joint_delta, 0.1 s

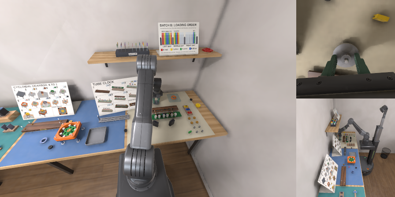R joints 13 59 68 0 53 -28, 629 -203 36, 0 0 -100, 25 -97 0, 42. Torso joints 495. Base. Head -9 41. Camera -84 -13 723, 74 -11 -66, -15 -99 0

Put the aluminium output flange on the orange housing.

R501499501501497499460 B500500500
